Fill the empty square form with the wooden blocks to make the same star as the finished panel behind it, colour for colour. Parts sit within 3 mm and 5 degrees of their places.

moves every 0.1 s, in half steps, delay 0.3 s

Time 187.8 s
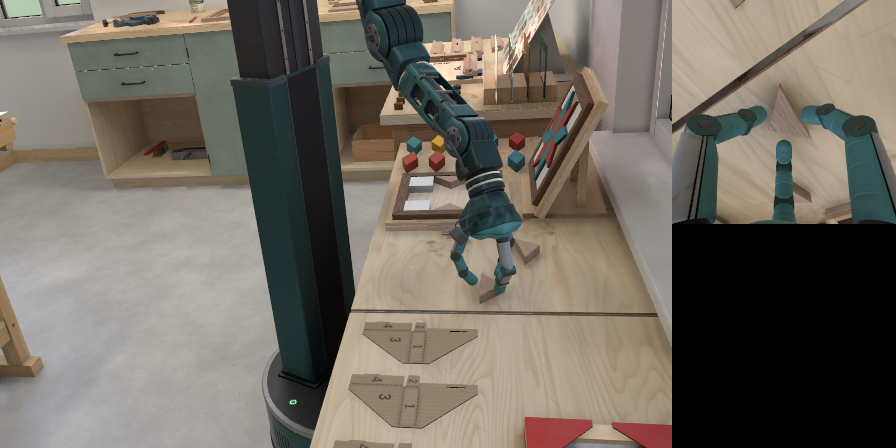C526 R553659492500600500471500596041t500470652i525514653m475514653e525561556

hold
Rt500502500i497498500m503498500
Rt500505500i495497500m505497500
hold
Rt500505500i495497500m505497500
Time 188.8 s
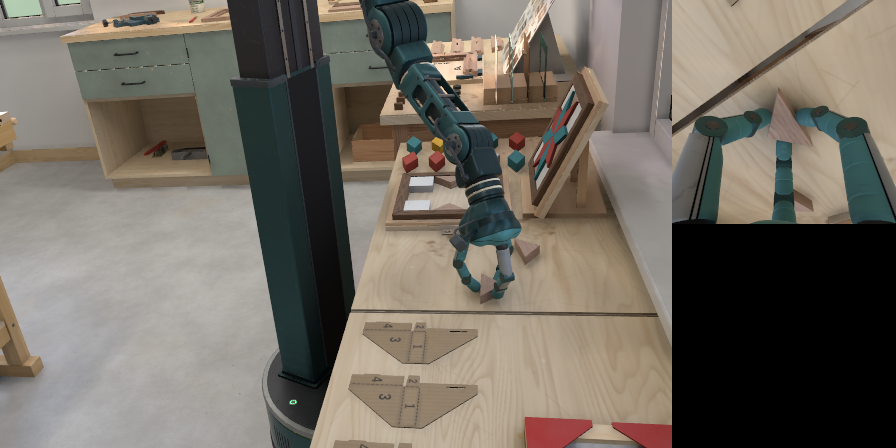C526 R553660492500600500471500596030t500477653i520512653m480512653e525561555

R500488500i494496497
R500476500
R500466500
R501464503500502500500
R501470510500508500500
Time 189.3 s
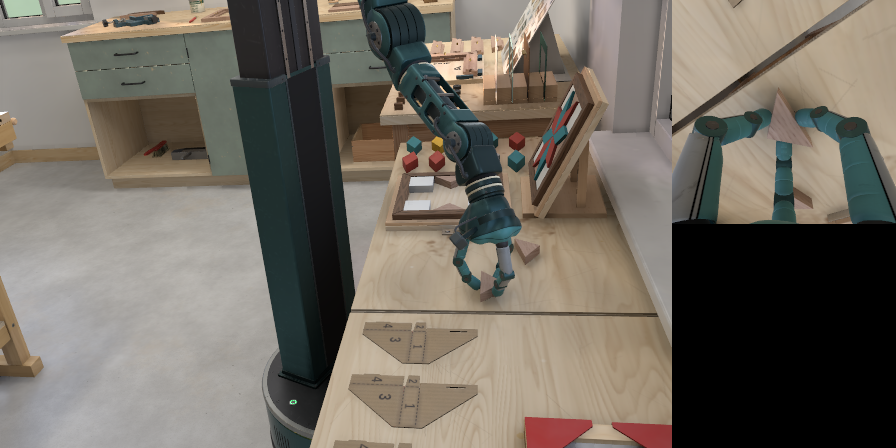C526 R553658492500600500471500596028t500477652i519511652m481511652e524563558

R503480518500518500500
R505484537500532500500
R509484553500548500500
R510486566500562500500
R510490573499572497500
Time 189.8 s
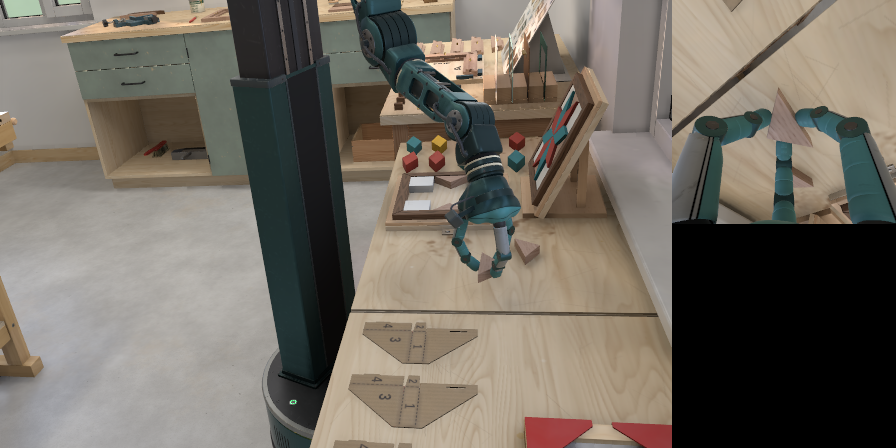C526 R554650496500600500485500599028t500477652i520511652m481511652e521568567

R511494576499576494500
R511498579500578493500
R511498579501578491500
R511498579502576489500
R511500579503576488500
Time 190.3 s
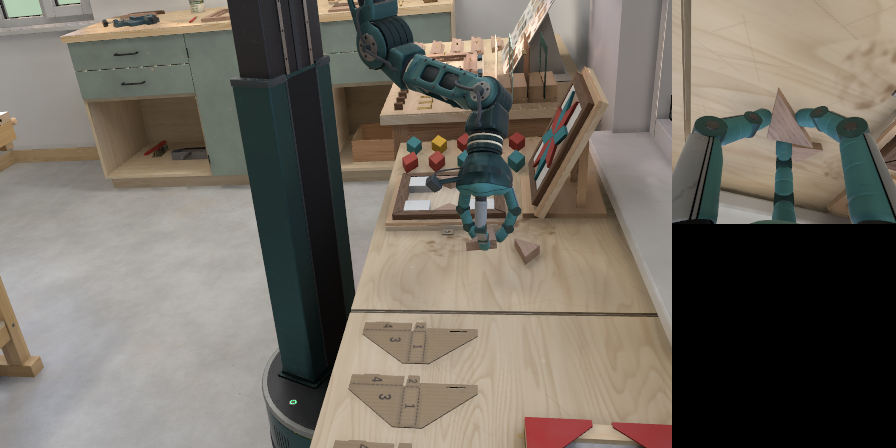C526 R557648516503600497549501587028t500477652i520511652m481511652e521571579

R511500579507576485500
R510498577508574484500
R510500577508574484500
R511502579509574482500
R511504579512574481500
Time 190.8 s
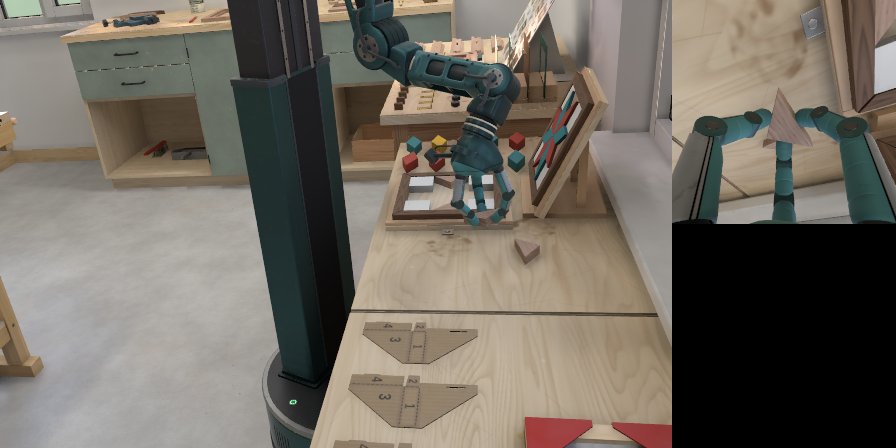C526 R560647537512599493594491534028t500477652i520511652m481511652e518572586

R510504580515574484500
R510506580516574486500
R510506580518574490500
R510504580520574494500
R510504577521574501500
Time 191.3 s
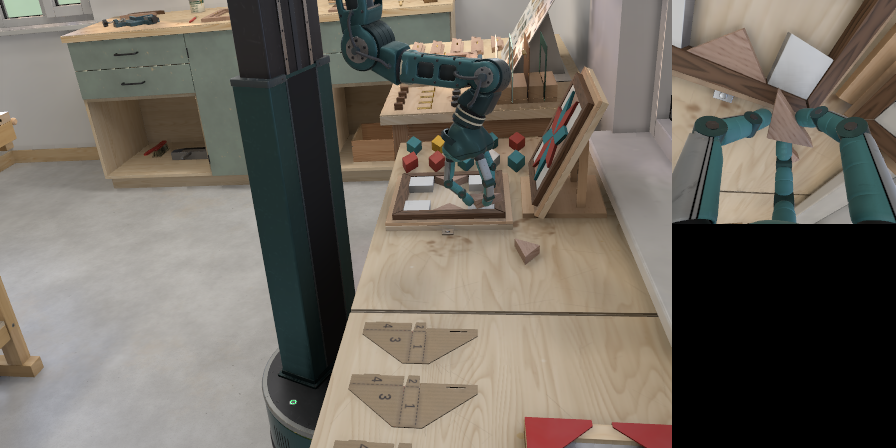C526 R562647558520597489591477465028t500477652i519511652m481511652e511573592

R511504576521572508500
R509506568519562515500
R509508553518550516500
R508510536513536513500
R505512522508522510500
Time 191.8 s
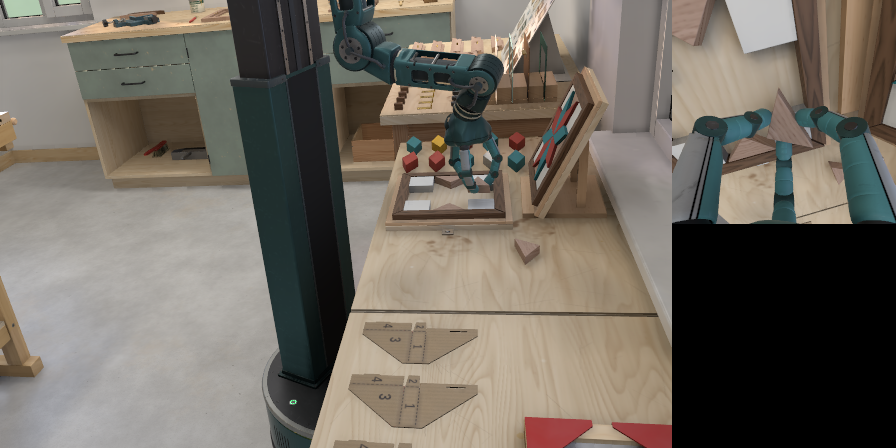C526 R563649578509599493550490414028t500477652i519511652m481511652e509574594

R501508513506510506500
hold
R500498500501500498500
hold
R500500500
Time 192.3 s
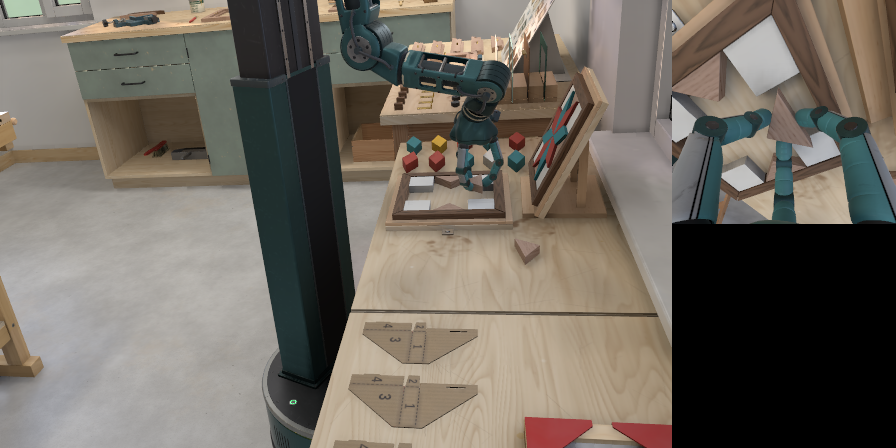C526 R564651584499600500533500406028t500477652i519511652m481511652e512573593

hold
R499502497500502500500t500504498i494496497m505497498
R500504496502504501500
R499504497
R501506498
R500512500
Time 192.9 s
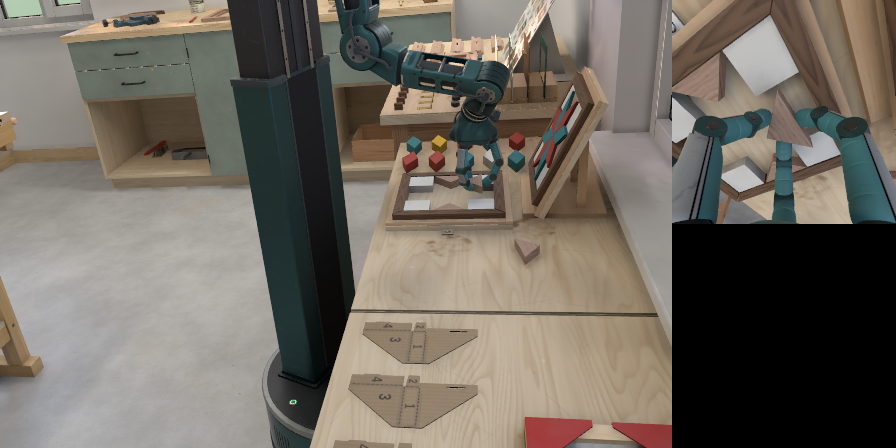C526 R564651584500600500532500405028t500477651i520511652m481511652e512573593

R500516500
R500518500
R500518500
R500516500
R500510500
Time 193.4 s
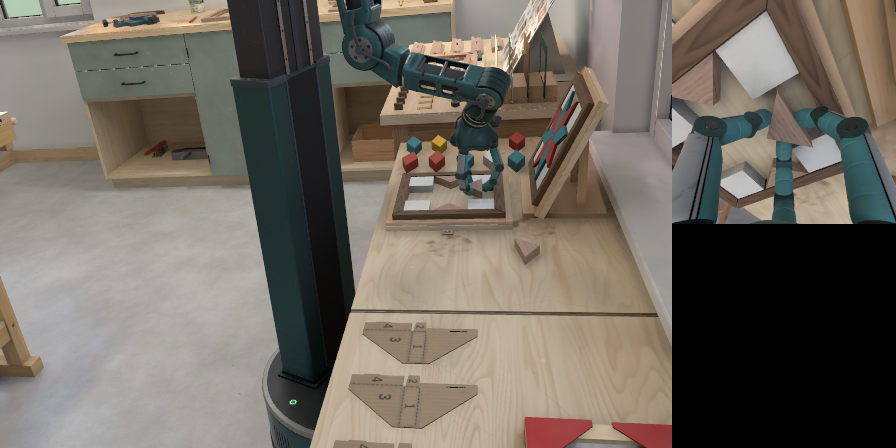C526 R564655584500600500532501405028t500477651i520511652m481511652e514573592

R500506500
hold
hold
R500502500500500500500t500502499i497498499m503498499
Rt500499500i499500500m501500500
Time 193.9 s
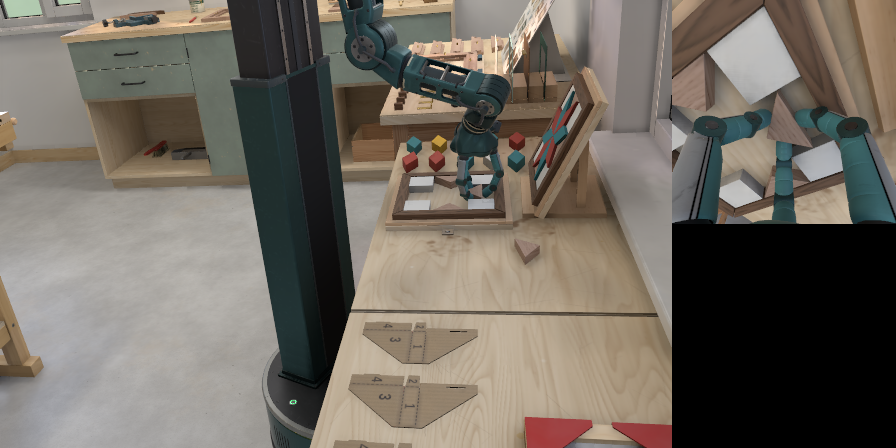C526 R564657584500600500532500405028t500477651i519511652m481511652e514573592

Ri501500500m499500500
Rt500499500i501501500m499501500
R500498500498500492500
R498494499495500478500
R497492501494500465500
R499490502494500458500
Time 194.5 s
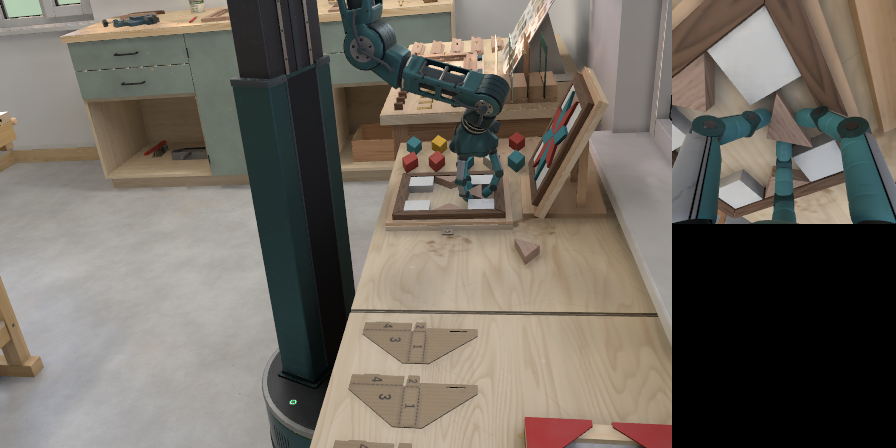C526 R564657584503600500532499405032t500475652i520512652m479512653e512573592

R506490499494500465500i501500500
R519494496495500482500i502501500m498501500
R527500496t500499501
R524502496
R517500496
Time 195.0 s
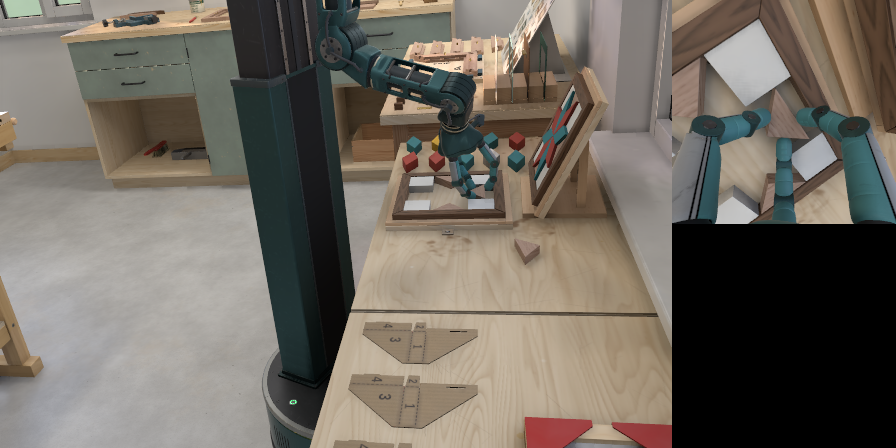C526 R566654583531595494529485406033t500475651i521512652m479512652e500573599

R508500498
R503496499
R501490498
R501486498
R500484500
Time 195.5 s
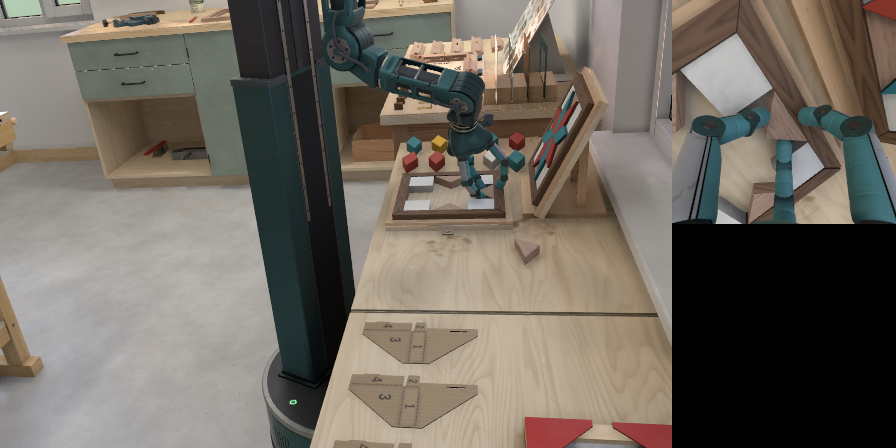C526 R570654583531595494529484406036t500474653i523513652m477513653e502574597

R500486500t500499500
R499492502
hold
hold
hold
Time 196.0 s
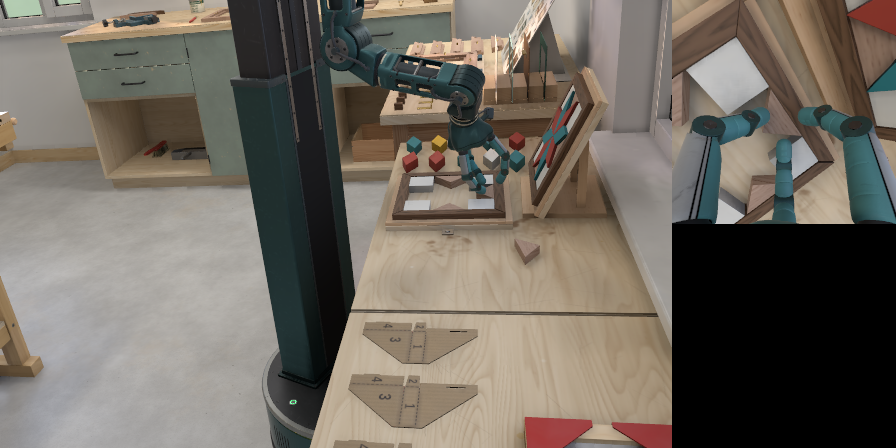C526 R570651582531595494529484406036t500473653i523513652m477513653e501574598

R501492491502502501500t500497500i503502500m498501500
R504480479503508502500
R506466457506516506500t500498500
R510456433509524508500
R513450409511534512500
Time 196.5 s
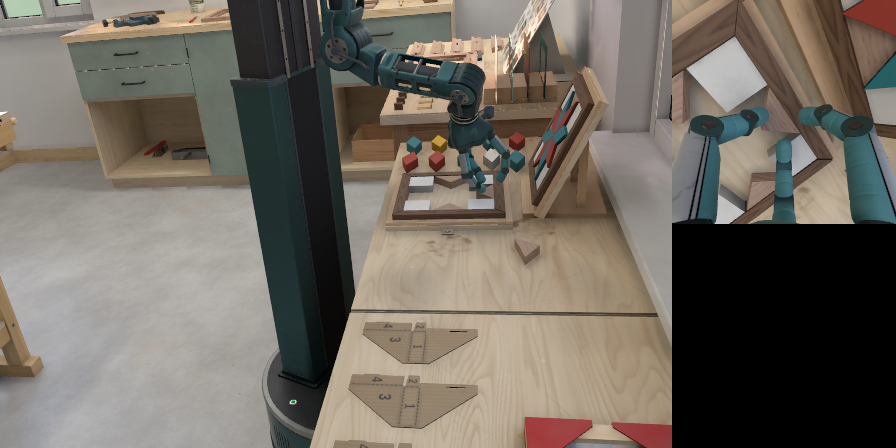C526 R571649580530595494527486405040t500471653i524514652m476514653e502574597

R516450394512540515500
R516452387512544515500
R515454384511546516500
R516458382510546518500
R516464387508544517500
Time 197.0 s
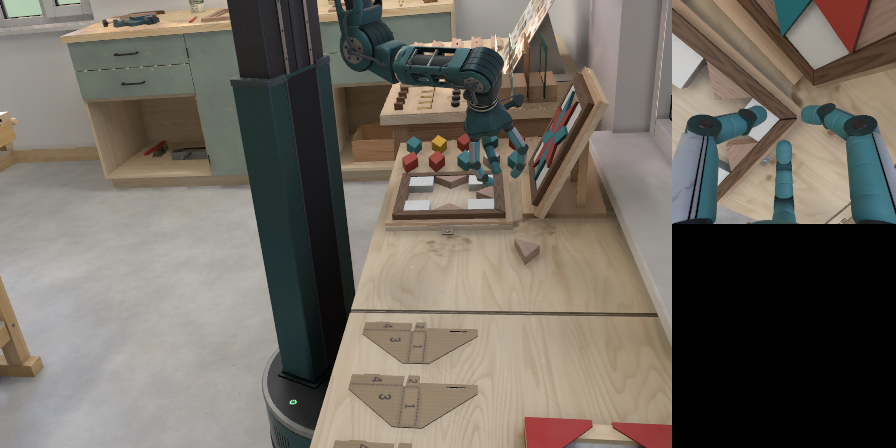C526 R574636556518598497496498400042t500471653i526515652m475514653e515573586

R514472400505540515500
R511482417501532513500
R507494441501522510500
R505502463500516504500
R504504483499508502500
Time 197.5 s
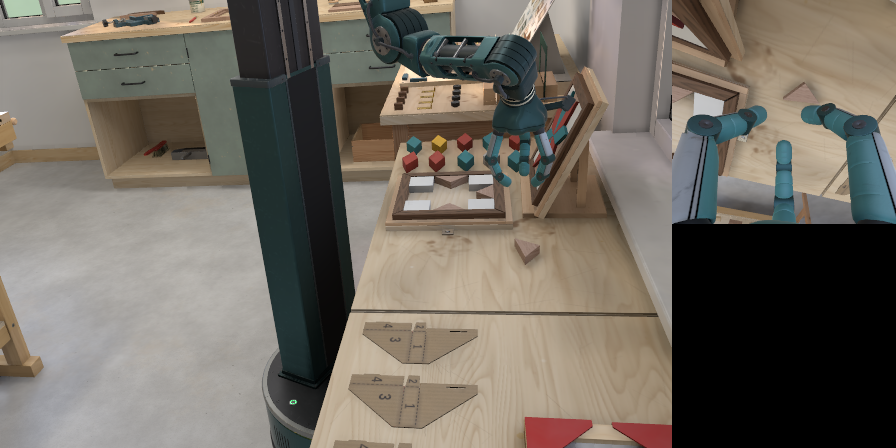C526 R577627527502600500458501409042t500471653i526515652m475514653e529564564

R502502494
hold
hold
hold
R499508502e499510502
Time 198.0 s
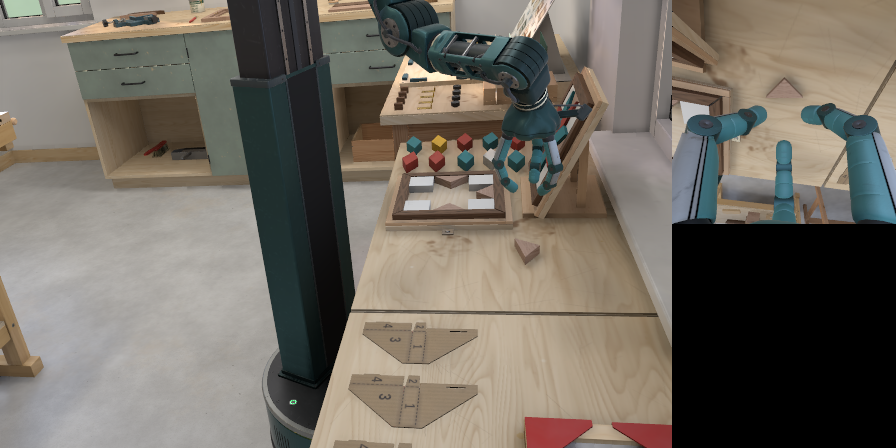C526 R577628522500600500452500412042t500471653i526515652m475514653e531562559

R499522502e499524502
R500538500e500536500
R500548500e501540498
R501550498e501540498
R500544500e501540498
R500538500e500540500
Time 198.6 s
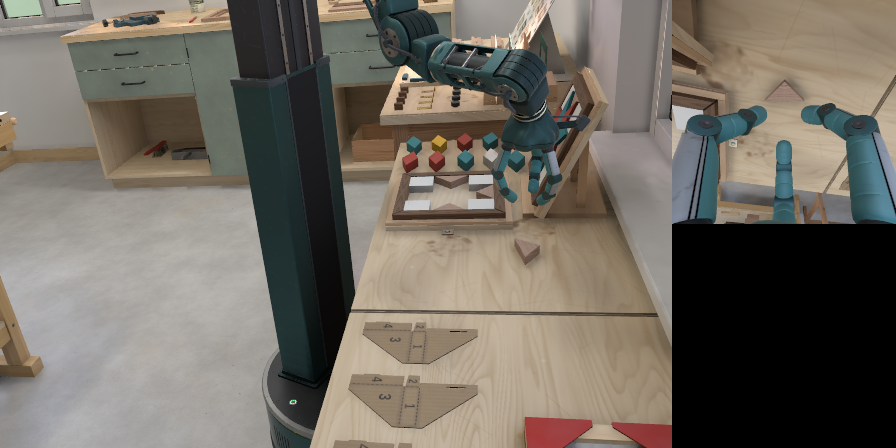C526 R577636522500600500452500412042t500471653i526515652m475514653e531568560

R500538500e500540500
R500540500e500540500
R500540500e500540500
R500536500e499540502
R500526500e499542502
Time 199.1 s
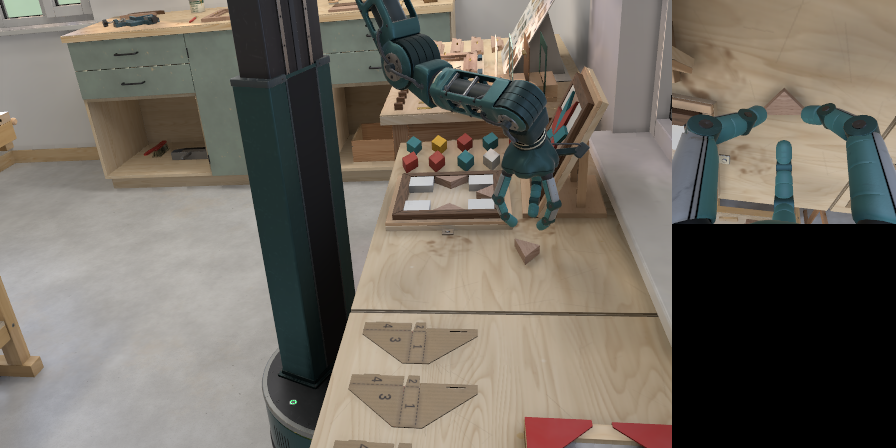C526 R577647522500600500452500412042t500471653i526515652m475514653e531579559

R499512502e499526502
hold
hold
hold
hold
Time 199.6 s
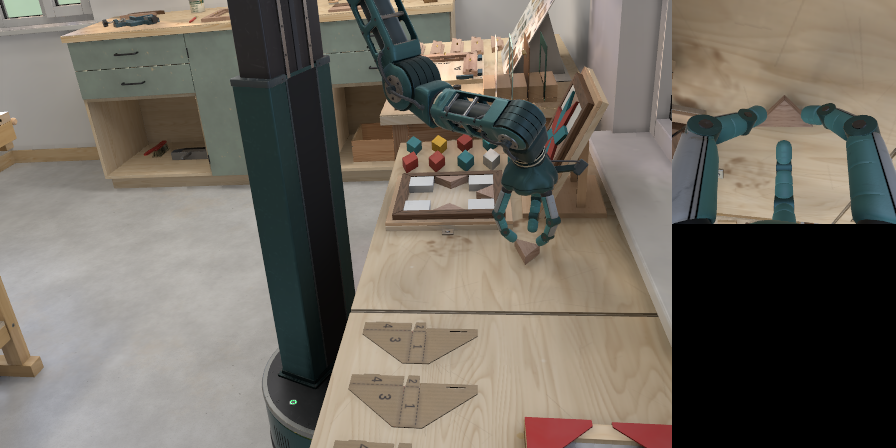C526 R577653522500600500452500412042t500471653i526515652m475514653e531587560

R500516500
R500530500
R500532500
R500528500
R500516500
hold
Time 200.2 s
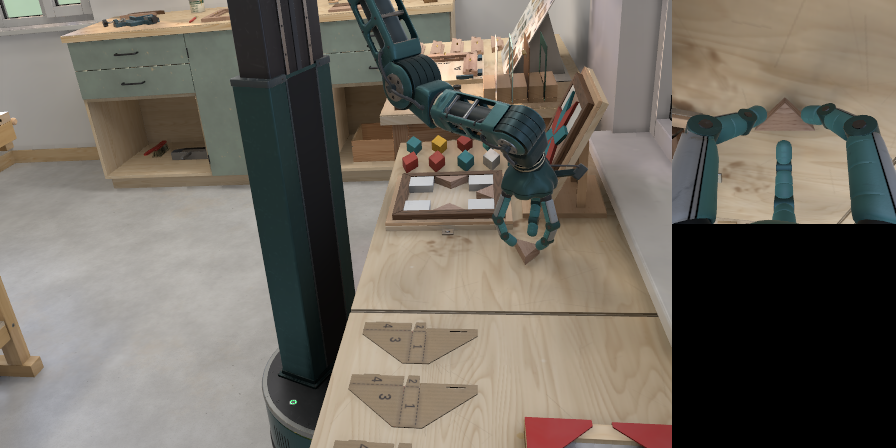C526 R577657522500600500452500412042t500471653i526515652m475514653e532586559

R500500500
hold
Rt500503500i498499500m503498500
Rt500505500i496498500m505497500
Rt500505500
Rt500505500i496498500m505497500
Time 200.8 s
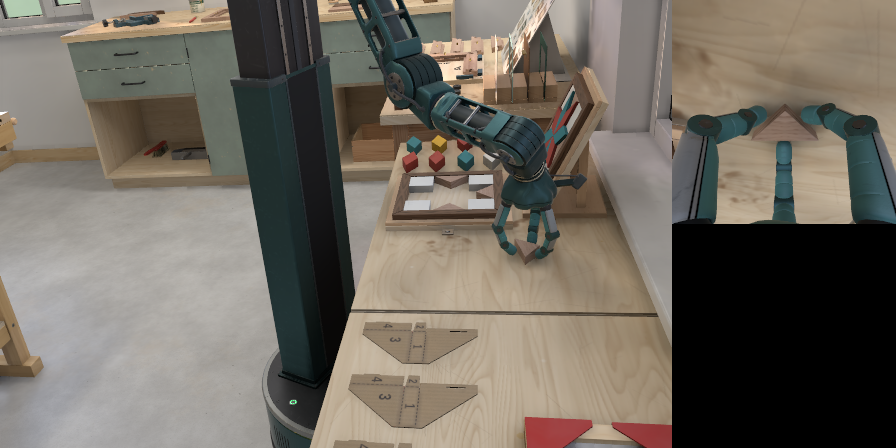C526 R577660522500600500452500412041t500471653i525515652m475514653e532586559

Rt500504500i496498500
Ri496498500
Rt500503499i497498499m504497498
Rt500505497i494496497m508495496
R500500500t500504498i496498498m506497497
R500492500
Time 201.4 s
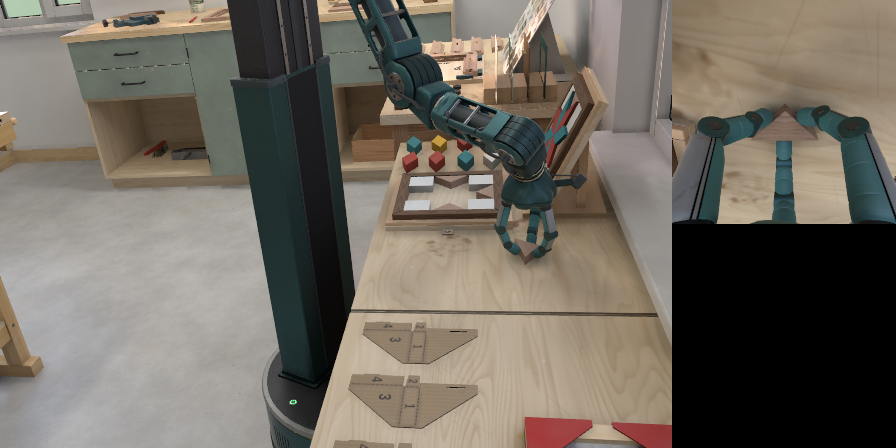C526 R577660522500600500452500412030t500477653i521512653m480511653e532586559

R500482500t500503499
R500470500
R500464500
R499460502
R500462500i495497498
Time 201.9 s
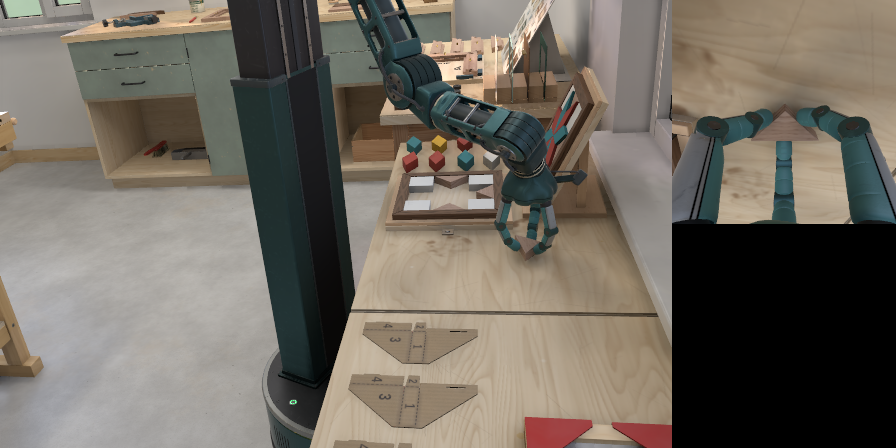C526 R577656522500600500452500412029t500477652i521512652m481511652e531587559

R500476500
Rt500504499
hold
Rm506497497
Rt500504498 B499500500
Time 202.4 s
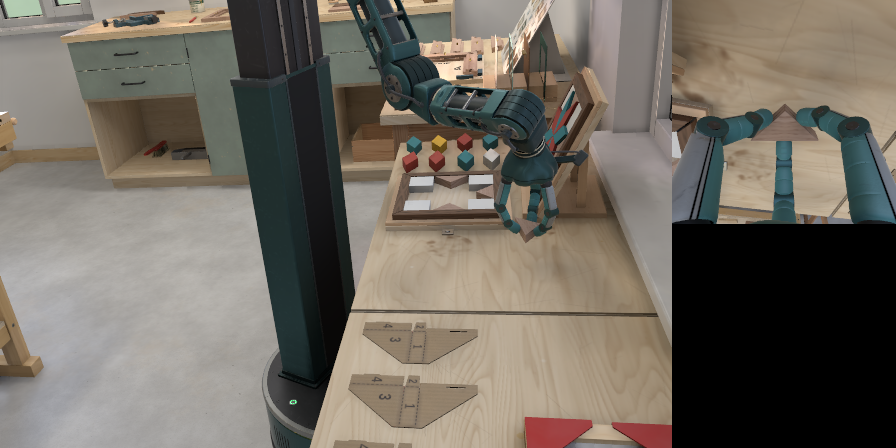C526 R577649522500600500452500412029t500477652i521512652m481511652e531587560

Ri494497497 B490500500
B475500500
B461500500
B452500500
B449500500
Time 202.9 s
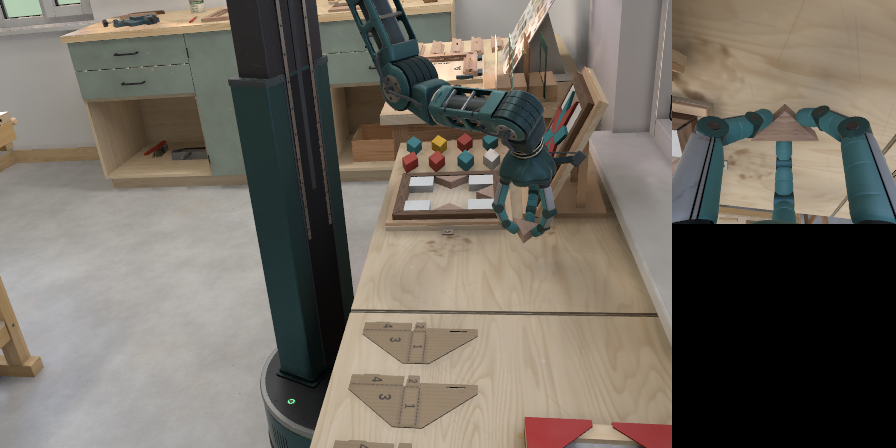C526 R574650524499600501452500412029t500478652i520512652m481511652e527587563

B454500500
B467500500
B484500500
hold
hold
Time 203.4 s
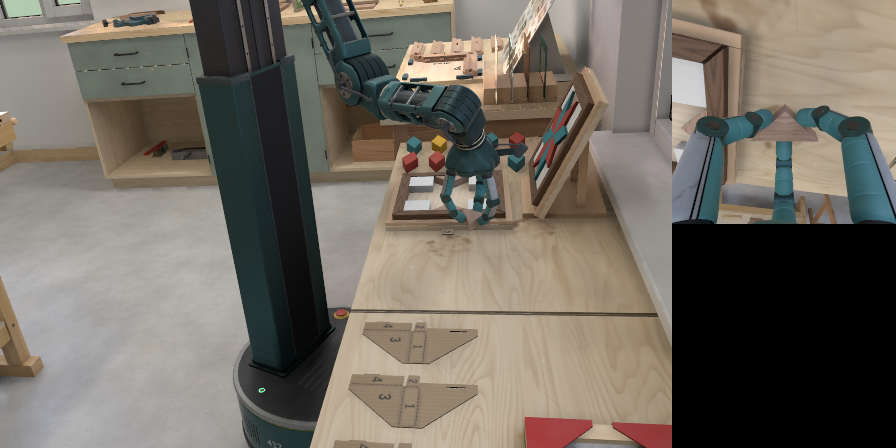C526 R552648539501600500452500412029t500478652i520512652m481511652e506587576

hold
hold
hold
hold
hold
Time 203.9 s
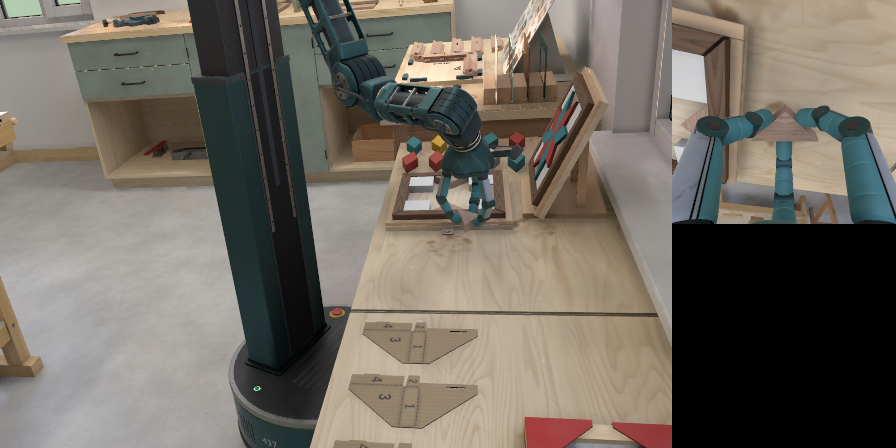C526 R553649538500600500452500412029t500478652i520512652m481511652e506587577

hold
hold
R496498514500502500500
R491496530500504500500
R482500555500506500500
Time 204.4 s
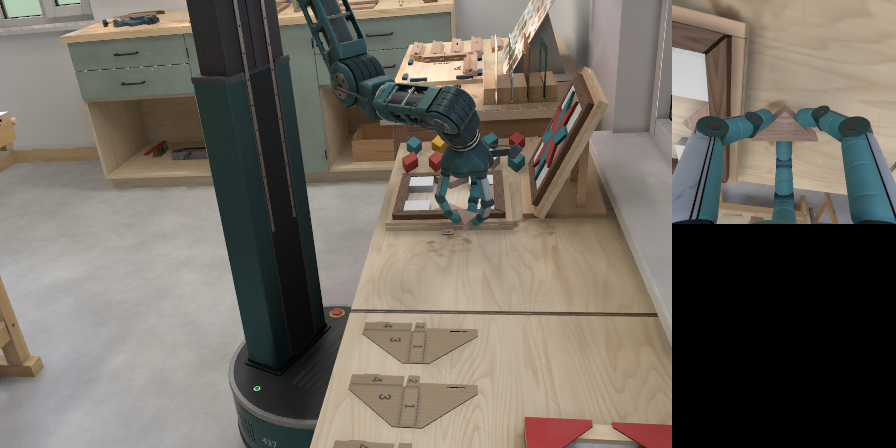C526 R552649538500600500452500412029t500478652i520512652m481511652e506587577

R476502578500508500500
R471500600500512500500
R464498615500514500500
R463498621502514501500
R464500619502514501500
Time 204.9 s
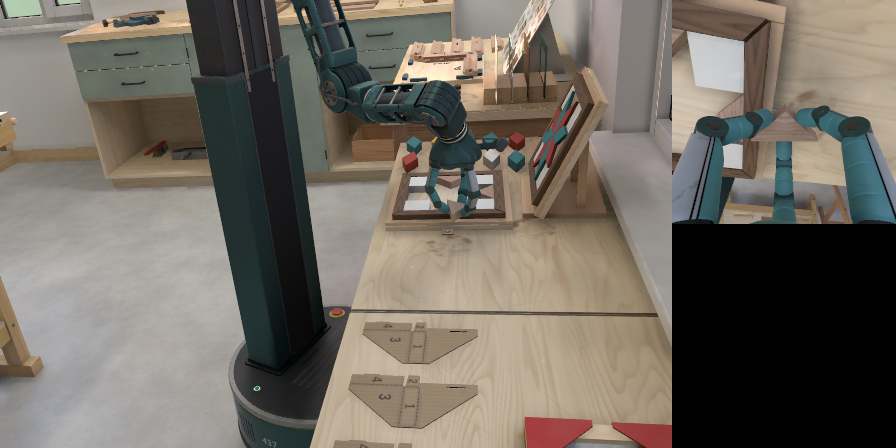C526 R547649555500600500446500416029t500478652i520512652m481511652e497595592

R469502604500512500500
R476502582500510500500
R483508556
R488514533503504499500
R495510516
